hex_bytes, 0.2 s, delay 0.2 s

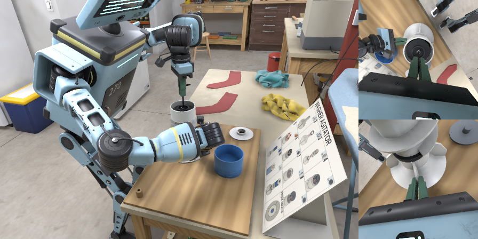R 24 623 796, -29 75 60, 90 0 43, 5. L -8 398 868, 0 100 0, -31 0 95, 5. Camera 1443, -3 51 86, 100 5 0

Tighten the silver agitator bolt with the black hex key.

800800800800800800FFF7FB8038007FF7FF9B1FFF
